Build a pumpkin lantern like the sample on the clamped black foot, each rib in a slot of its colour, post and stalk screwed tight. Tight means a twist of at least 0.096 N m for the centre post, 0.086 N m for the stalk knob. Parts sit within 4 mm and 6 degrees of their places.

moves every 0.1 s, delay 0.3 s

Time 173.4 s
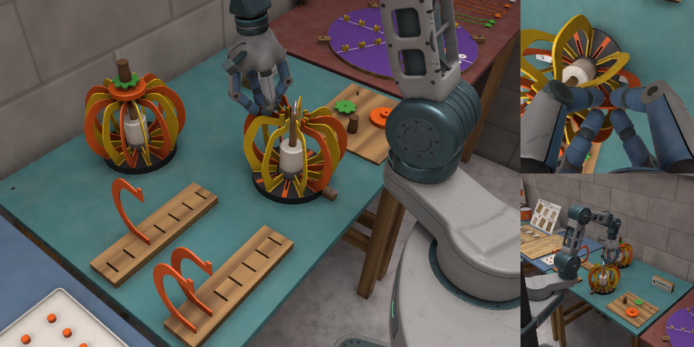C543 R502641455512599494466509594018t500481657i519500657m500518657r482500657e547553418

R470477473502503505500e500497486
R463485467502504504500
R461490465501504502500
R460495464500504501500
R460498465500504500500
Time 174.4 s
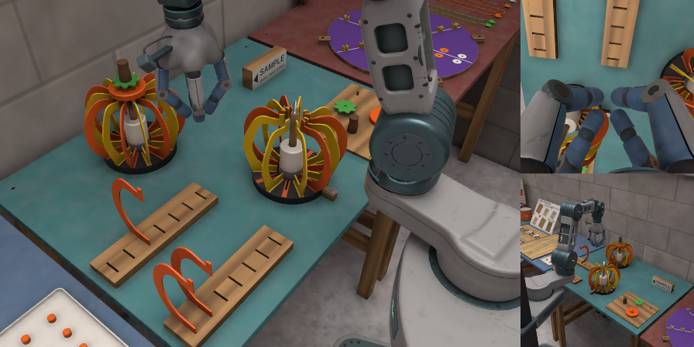C543 R469628425504600498478503597018t500481657i519500657m500519657r481500657e534553404

R461508466499504498500
R463515469497504497500
R469522473496503496500
R480527483497502497500
R491529492498501499500
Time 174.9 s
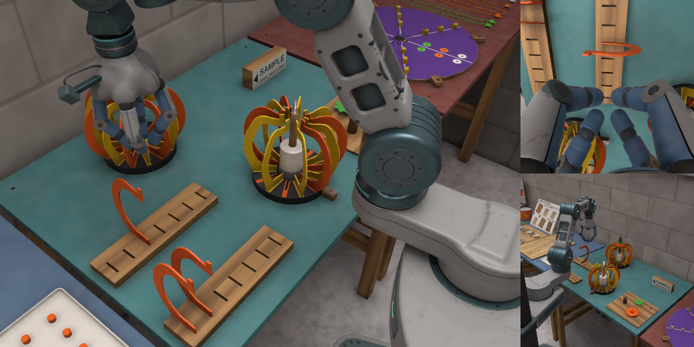C543 R448631407508600495486506599018t500481657i519500657m500519657r481500657e513560397

R498524499
R500518501
R500509500
hold
R500500500
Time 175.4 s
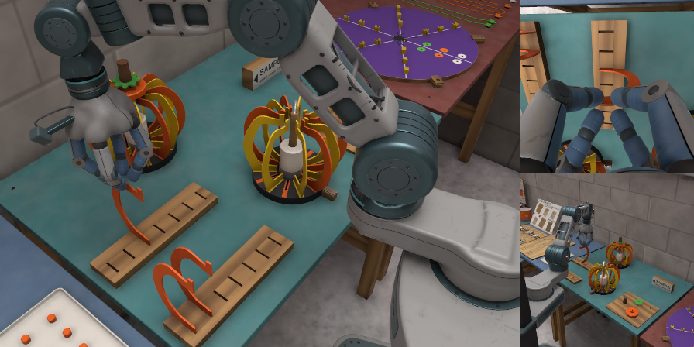C543 R442645402511599491488510599018t500481657i519500657m500519657r481500657e505566396

hold
hold
hold
Rt500504500i496500500m500495500r505500500
hold
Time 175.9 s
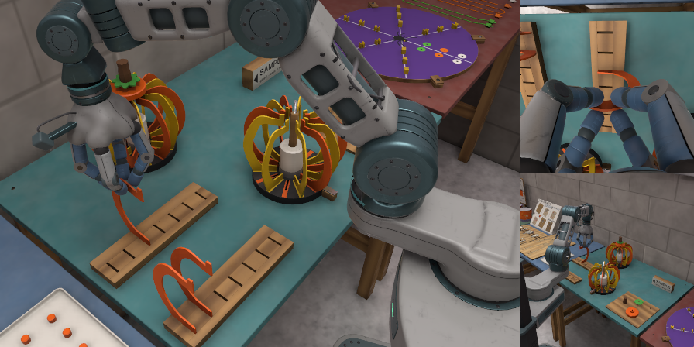C543 R443645402511599491488510599018t500481657i519500657m500519657r482500657e505566396

Rt500504500m500495500r505500500
Rt500504500i496500500m500495500r505500500
Rt500504500i496500500m500495500r505500500
Rt500501500i499500500m500499499r501500499
Rt500504497i494500496m500492495r508500495
Rt500509494i487500492m500486491r515500491
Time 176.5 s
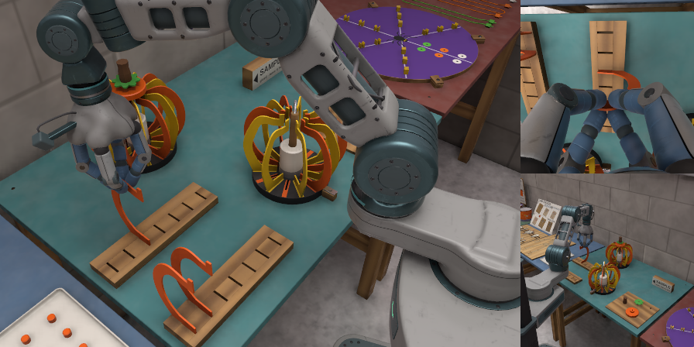C543 R443645402511599491488510599008t500486658i515500658m500513658r487500658e505566396

Rt500511493i483500490m500482489r518500489
Rm500483490r517500490
R500496500t500510495i485500492m500484491
R500488500
R503478502501498501500
R510468506503495503500e519487503
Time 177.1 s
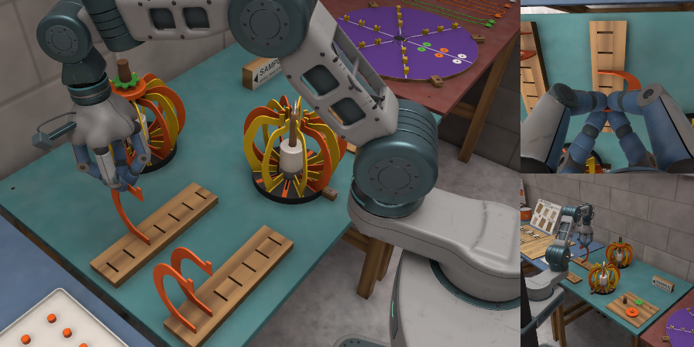C543 R442645402511599491488510599004t500488656i513500656m500511656r489500657e505566396

R521464513503489505500e534480506
R533467521503482506500
R540475525503477506500
R544481527502474504500
R546485530501473501500
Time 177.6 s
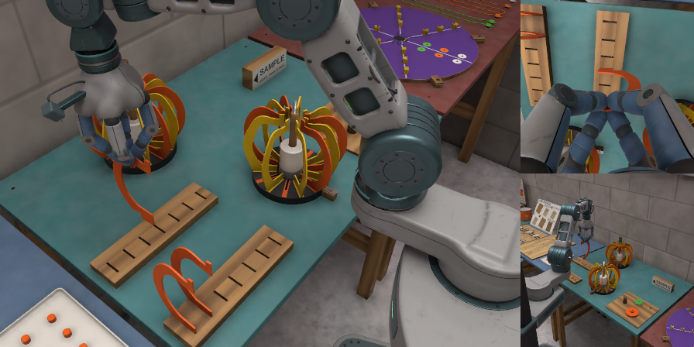C543 R450630407504600497472504596004t500488656i513500656m500511656r489500657e518558398

R546489530501473500500
R546492530500472500500
R547493530500472499500
R547497531500473498500
R546502529500473498500
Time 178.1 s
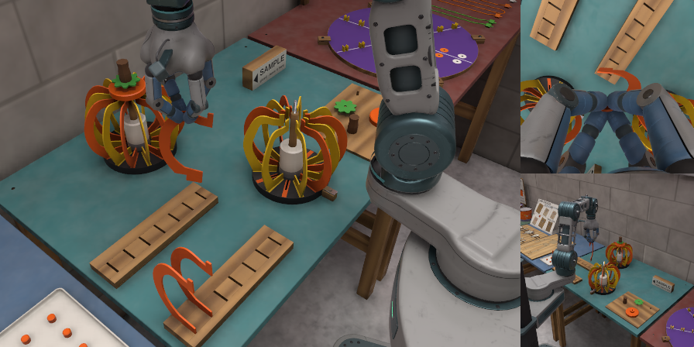C543 R474622423500600500430500571004t500488656i513500656m500511656r489500657e544550404

R538508525501477497500
R526515517502484495500
R515520510502491494500
R510520506502496494500
R510520505503499495500
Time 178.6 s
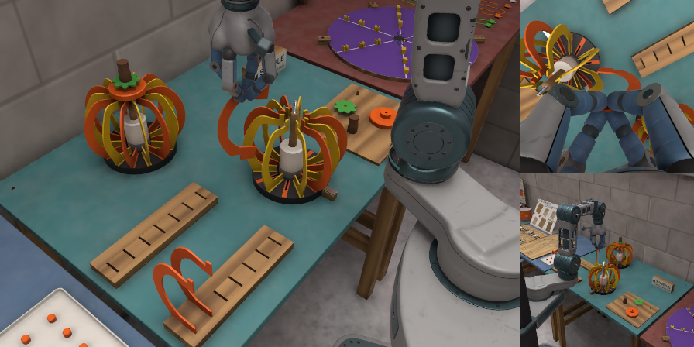C543 R496626437504600502406503534004t500488656i513500656m500511656r489500657e559549407

R511524505503500495500
R510525504
R506522503
R502514501
hold
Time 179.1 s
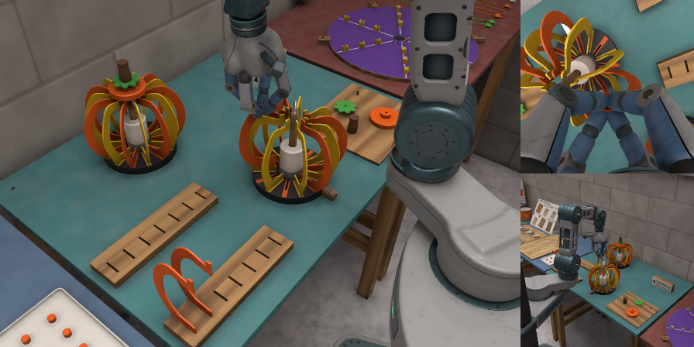C543 R501637440512599506406510532004t500488656i513500656m500511656r489500657e556549408

hold
hold
R500502501500501500500
R500505502
R500507501
R500508500
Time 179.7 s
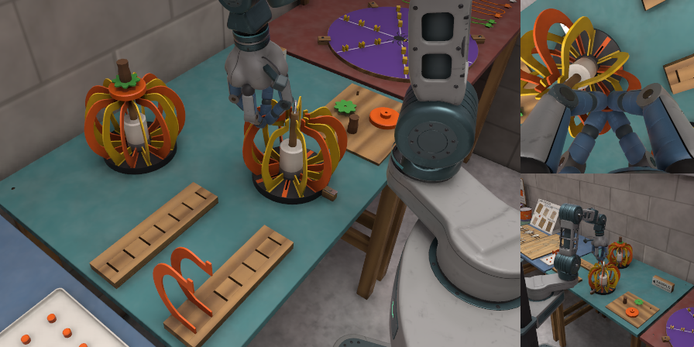C543 R502641440512599506406509532004t500488656i513500656m500511656r489500657e555550409

R500506500
hold
hold
hold
R500504499501500500500t500507496i489500494m499488493r513500493
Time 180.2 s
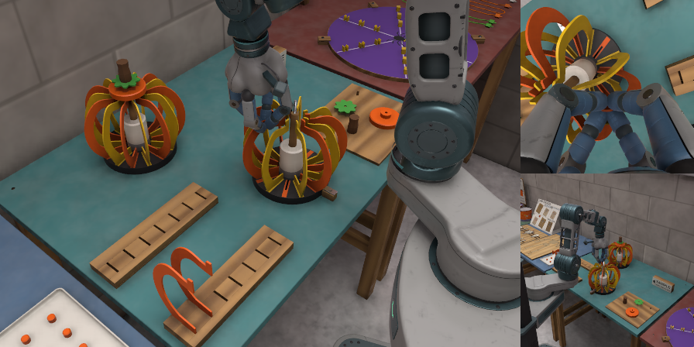C543 R502644441512599506406510533004t500488656i513500656m500511656r489500657e554550410

R500507499t500502499i496500498m500496498r504500498
R500506499501500500500t500499500i501500500m500501500r499500500
Rt500497500i503500500m500503500r497500500
Rt500497500i503500500m500503500r497500500
hold
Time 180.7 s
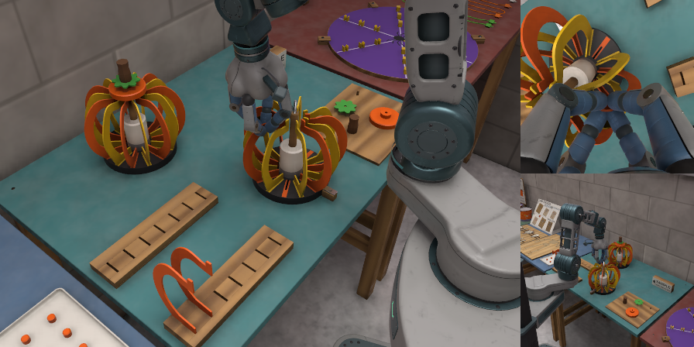C543 R502646440512599507406509533007t500487656i514500656m500512657r487500657e553550410

Ri502500500
R501499500i501500500m500502500r498500500
R501493500t500499500m500503500r497500500
R500485499t500498501i501500501
R498475495499502502500t500498501i502500501m500502501e512498498
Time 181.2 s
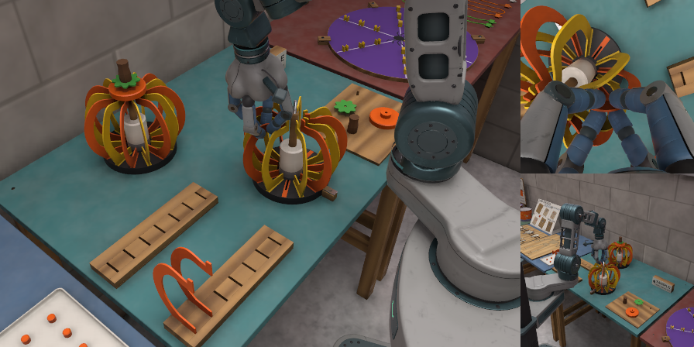C543 R502645440512599507406509533013t500484656i517500656m500516657r484500657e554550410

R495469489498505504500e516497497
R491470476497511505500t500499500
R486476463497516505500
R482484454498520503500r499500500
R482491451499521502500
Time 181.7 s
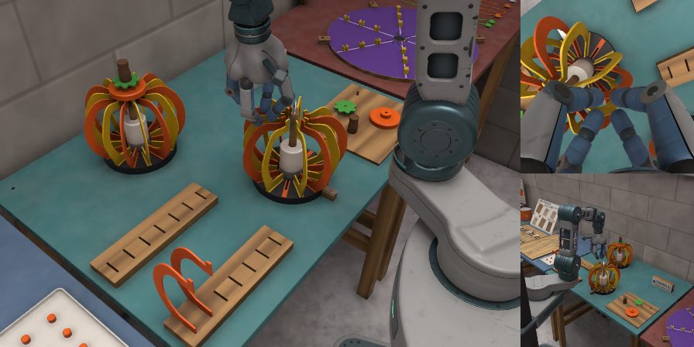C543 R500633435507600504409505541018t500482657i518500657m500519658r482500657e560549407

R481496450499521501500
R480498450499521499500
R480499450499522498500
R480500450499522499500
R481501450499522499500
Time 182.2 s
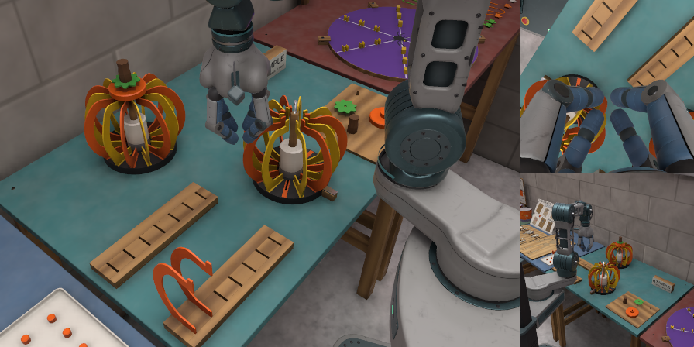C543 R490628409505600501430503571018t500481657i519500657m500519658r481500657e557548399

R481502450499521498500
R480505451498521497500
R481509452498521496500e470503485
R483515456496520495500
R485522463495517493500
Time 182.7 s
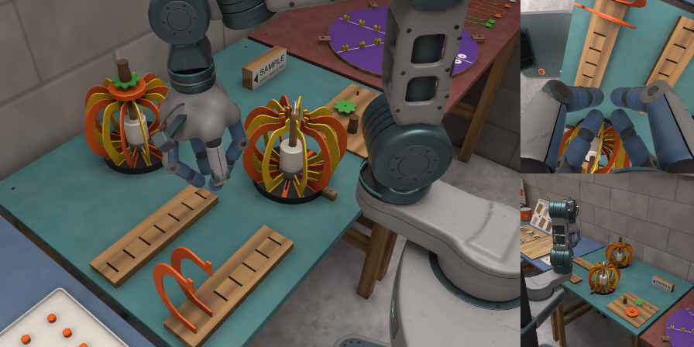C543 R479629380509600496467507594018t500481657i519500657m500519658r481500657e545548390

R489527476495511494500
R495529489496505497500
R500525498
R500518501
R500510501
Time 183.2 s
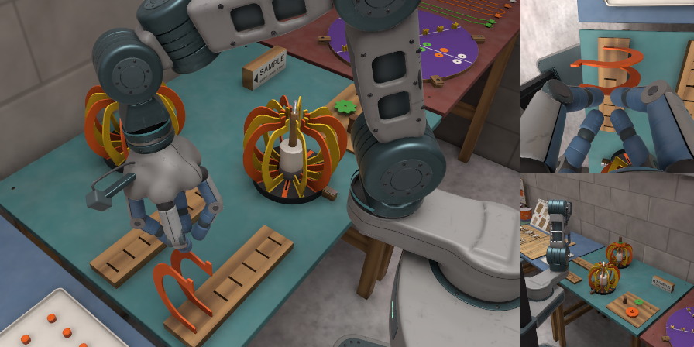C543 R474641365517598488488514598018t500481657i519500657m500519658r481500657e529551384

hold
hold
hold
Rt500504500i496500500m500494499r504500500
Rm500494499
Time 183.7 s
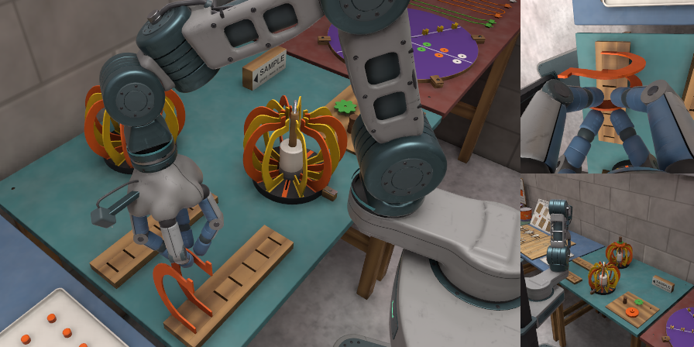C543 R474646366516598487489515598018t500481657i519500657m500519658r481500657e527552384

Rt500504500i495500500m500495500r504500500
Rt500505500i495500500m500496500r504500500
Ri501500500m500501500r504500500
Rt500501500i499500500m500499500r501500500
Rt500504498i492500496m500491496r506500497
Rt500508495i485500493m500484492r513500493
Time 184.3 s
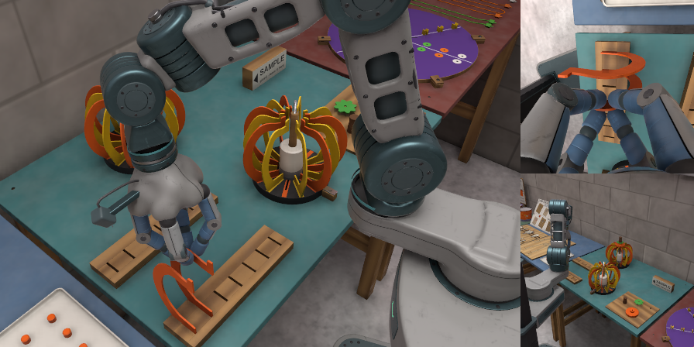C543 R474645366516598487489515598008t500487658i514500658m500513658r485500657e527552384

R500499500t500511493i482500490m500481489r518500490
R500493500r516500490
R500485500
R503475504502496502500r515500491
R508467510504489506500m500483490
R516466521505478509500
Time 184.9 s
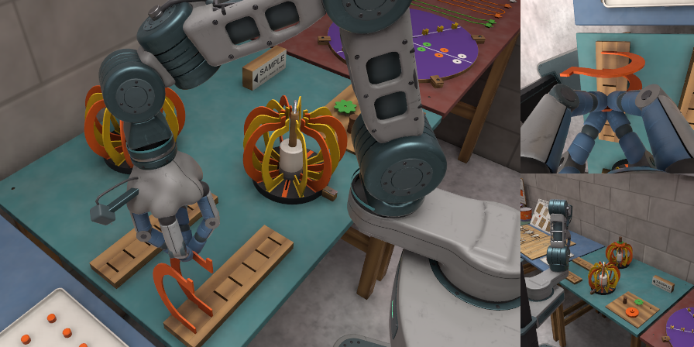C543 R474642366516598487489515598004t500488656i512500657m500511657r488500656e528551384

R523471532505468510500
R527478539504462508500
R529483543502459505500
R529487544501457502500
R529490545500456501500
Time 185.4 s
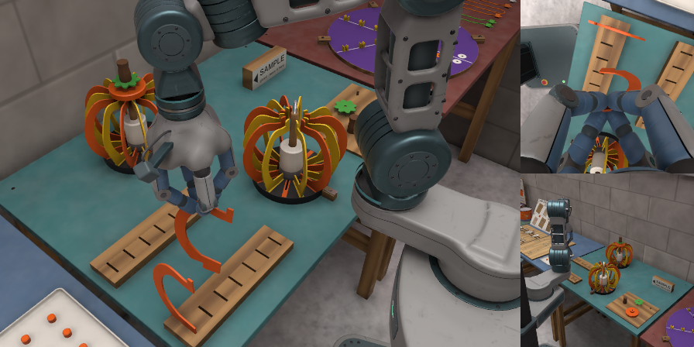C543 R484626381503600499440502580004t500488656i512500657m500511657r488500656e550548390

R529492545500456500500
R530493545501456499500
R530495545501455499500
R530497544501455499500
R528502542501458499500
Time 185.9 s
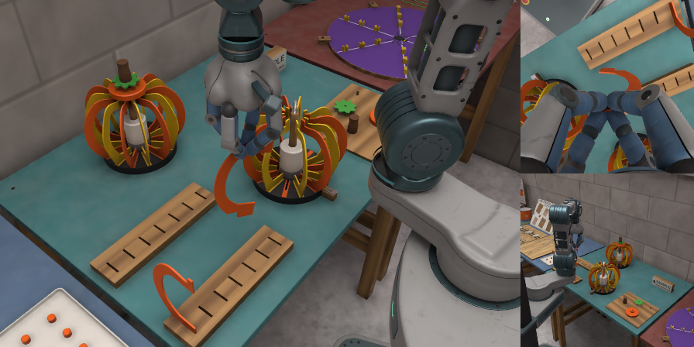C543 R499621405501600501401501511004t500488656i512500657m500511657r488500656e569548400

R525508538503462498500
R517515527506473498500
R510519515508484497500
R504520509509493497500
R502519509509498498500
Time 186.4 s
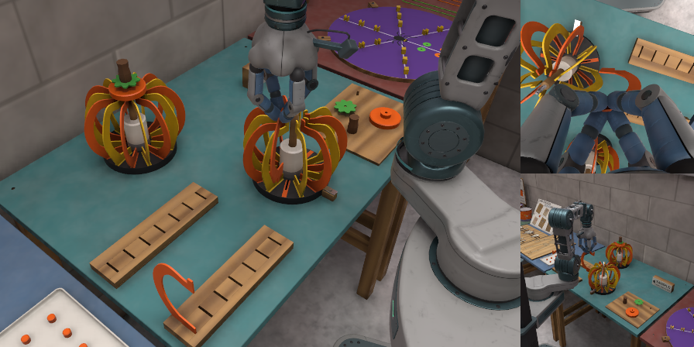C543 R512624423501600505413503451004t500488656i512500657m500511657r488500656e580549404

R502522511508500498500
R502525512507500499500
R501523508
R501517503502500500500
R501509500
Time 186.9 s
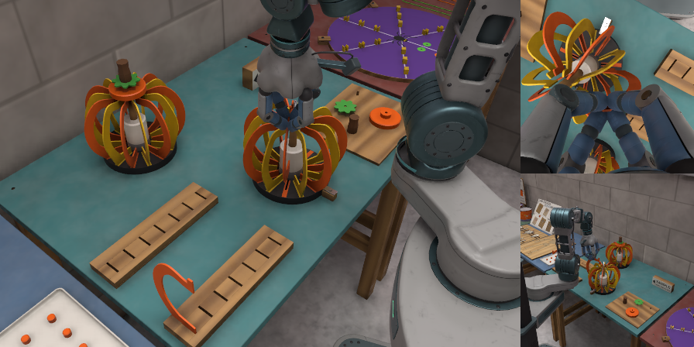C543 R514636430504598519416514447004t500488656i512500657m500511657r488500656e576548405

hold
hold
hold
R499501498500501500500
R498502497
R498503498500501500500
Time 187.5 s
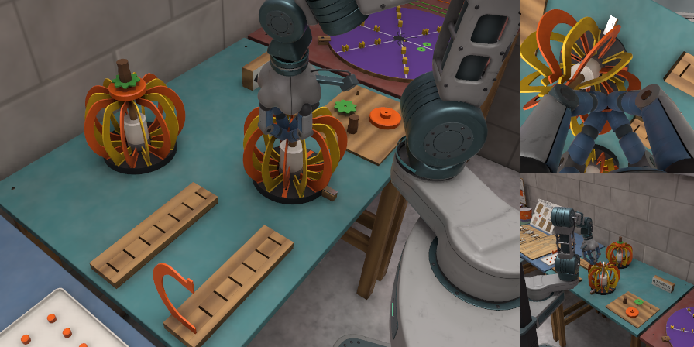C543 R514640430504598520416515447004t500488656i512500657m500511657r488500656e575548405

R499503499500501500500
R499506499
R500508499
R500506499
R500502500
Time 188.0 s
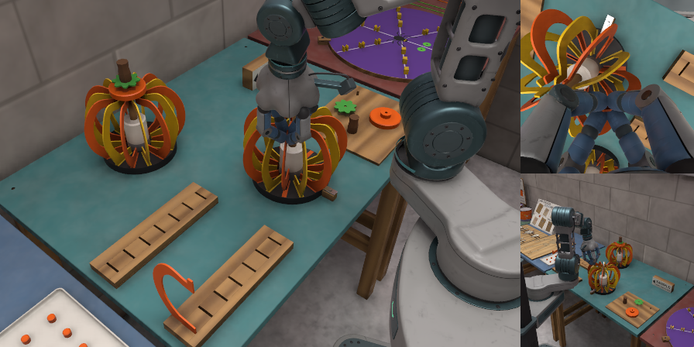C543 R513642429505598520415515449004t500488656i512500657m500511657r488500656e573548405

Rt500509495m499482489
hold
R501500501t500507496i488500493m499486492r511501494
R501504502499500501500t500502499i496500498m500495498r504500498
R502507503498500501500t500499500i501500500m500501500r499500500
R502505503498500501500t500497500i503500500m500503500r497500500
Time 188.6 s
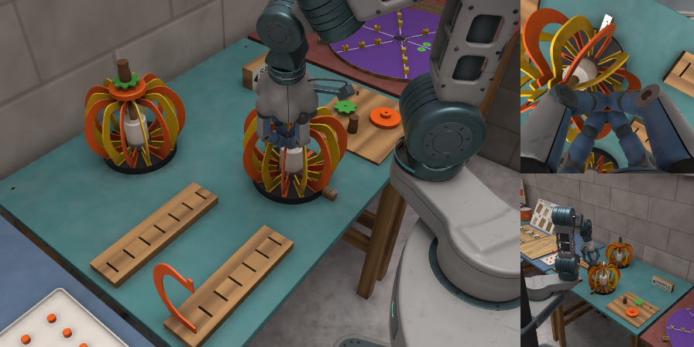C543 R513644429505598520415515449004t500488656i512500657m500511657r488500656e573548405

Rt500496500i504500500m500504500r496500500
hold
Rm500502500
Rt500499500i502500500m500503500
R500499500t500499500r499500500
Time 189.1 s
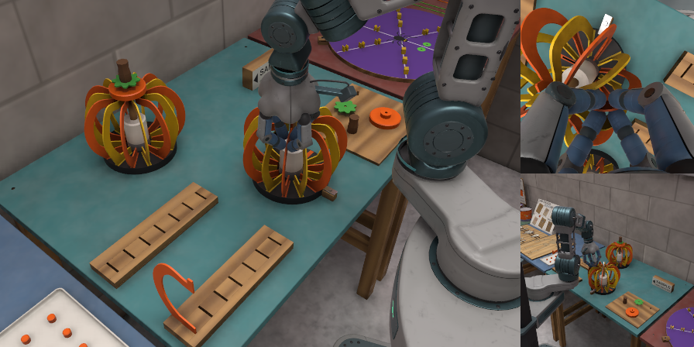C543 R514646430503598518415513449013t500484657i517500657m500515657r484500657e573548405

R500493500t500498501r498500501
R499484499499500500500
R496474494497498501500m500501500
R492468488494494501500
R484470476492488500500
R477477464492483500500e493499502
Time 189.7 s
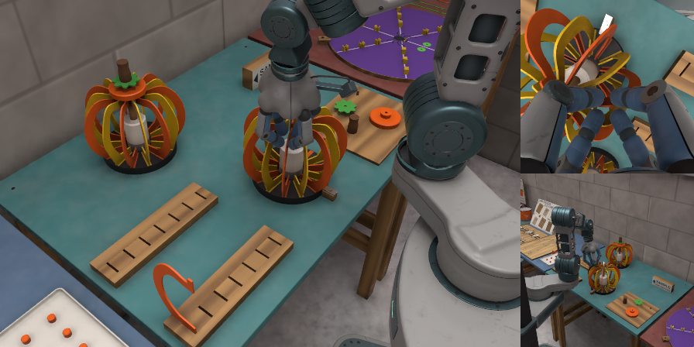C543 R513641430503598517415512448018t500481657i518500657m500518657r482500657e576548405

R471485457493480500500
R471491454494479500500
R469496453494479499500
R469499452495478499500
R469500453495478499500
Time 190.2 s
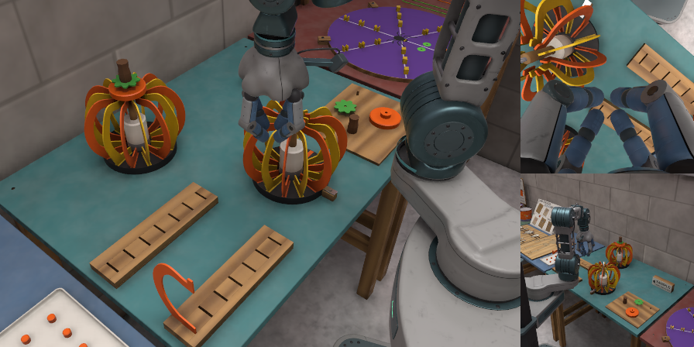C543 R503628413499600505432504426019t500481658i518500657m500519657r481500657e572548404

R470501453495478499500
R469501453496479499500
R469502453496479498500
R469504453495478498500
R470508454495479497500
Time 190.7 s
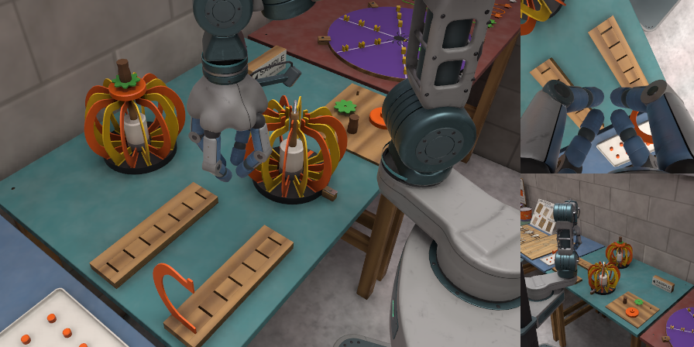C543 R485628385502600497470498405019t500481658i518500657m500519657r481500657e553548399

R472515457494480496500
R474521462493483494500
R483527476494489495500
R492530489496495497500
R498526497498498499500
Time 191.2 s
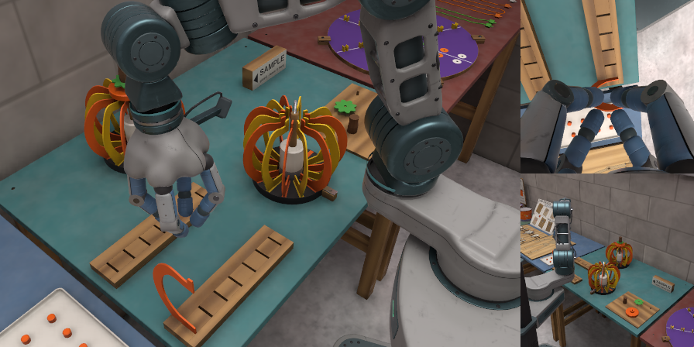C543 R471633363511599491504491401019t500481658i518500657m500519657r481500657e527554389

R499519500
R500511500
hold
hold
hold
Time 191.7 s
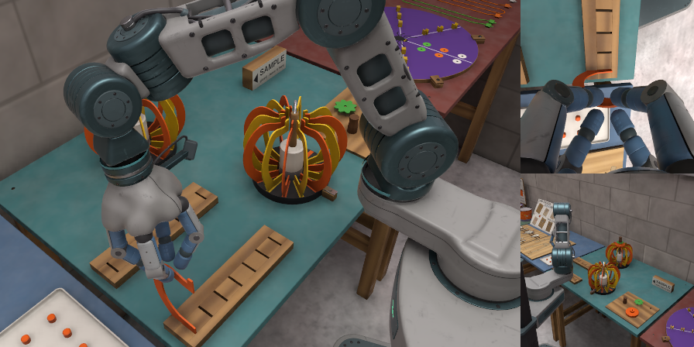C543 R468645358517598488512486402019t500481658i518500657m500519657r481500657e520558387

Rt500505500i496500500m500495500r505500500
hold
Rt500505500i496500500m500495500r505500500
Rt500505500i495500500m500495500r505500500
Rt500501500i495500500m500495500r501500500
